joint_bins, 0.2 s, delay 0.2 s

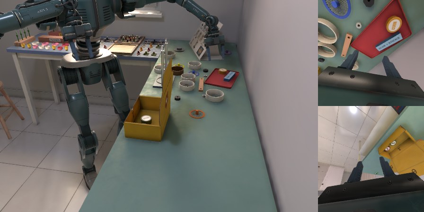R joints 87 48 -75 142 73 -100 90, 357 -151 1057, 44 0 -90, 0 100 0, 50. L joints 63 98 -89 83 -70 46 128, 366 621 890, 37 -6 -93, 45 88 13, 71. Torso joints 423. Base. Camera 1352 -462 1415, -71 48 -51, 57 82 0

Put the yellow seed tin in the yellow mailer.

128 128 128 128 128 128 128 115 117 109 118 85 161 125 122 165 128 128 128 128
